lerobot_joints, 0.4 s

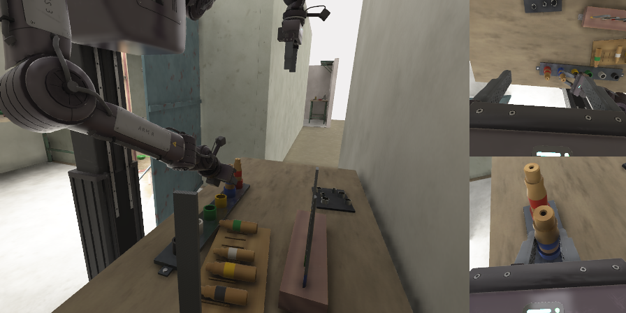R joints 14 15 -86 79 -4 -11 16, 231 195 72, 14 80 -59, 99 -17 0, 32. L joints -27 126 31 124 -70 25 146, 398 292 449, 0 0 -100, 0 -100 0, 110. Torso joints 931. Base. Camera 505 -512 379, -33 90 -28, 94 34 2
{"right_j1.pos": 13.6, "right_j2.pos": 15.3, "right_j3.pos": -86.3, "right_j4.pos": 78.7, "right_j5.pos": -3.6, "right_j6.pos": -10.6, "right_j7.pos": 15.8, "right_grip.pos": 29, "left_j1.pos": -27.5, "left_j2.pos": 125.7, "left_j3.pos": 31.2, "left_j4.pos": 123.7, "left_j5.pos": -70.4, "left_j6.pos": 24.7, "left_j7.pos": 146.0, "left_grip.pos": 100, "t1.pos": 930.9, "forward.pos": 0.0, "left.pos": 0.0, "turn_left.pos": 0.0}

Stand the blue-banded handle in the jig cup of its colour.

{"right_j1.pos": 13.5, "right_j2.pos": 15.1, "right_j3.pos": -86.3, "right_j4.pos": 78.2, "right_j5.pos": -3.6, "right_j6.pos": -10.5, "right_j7.pos": 15.8, "right_grip.pos": 44, "left_j1.pos": -27.5, "left_j2.pos": 125.7, "left_j3.pos": 31.2, "left_j4.pos": 123.7, "left_j5.pos": -70.4, "left_j6.pos": 24.7, "left_j7.pos": 146.0, "left_grip.pos": 100, "t1.pos": 930.8, "forward.pos": 0.0, "left.pos": 0.0, "turn_left.pos": 0.0}
